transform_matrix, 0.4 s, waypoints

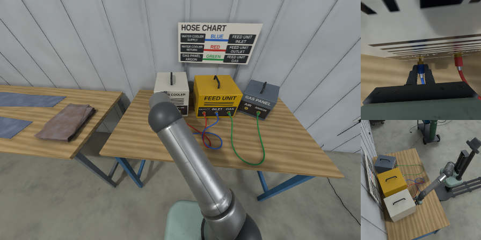R 665 333 909, 41 6 -91, 14 -99 0, 17. Camera 12 158 1515, 70 7 -71, 10 -99 0
matrix: 0.900 0.142 0.413 0.665 0.129 -0.990 0.059 0.333 0.417 0.000 -0.909 0.909; gripper: 0.017

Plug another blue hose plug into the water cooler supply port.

matrix: 0.897 0.142 0.418 0.681 0.128 -0.990 0.061 0.335 0.422 -0.001 -0.906 0.909; gripper: 0.000
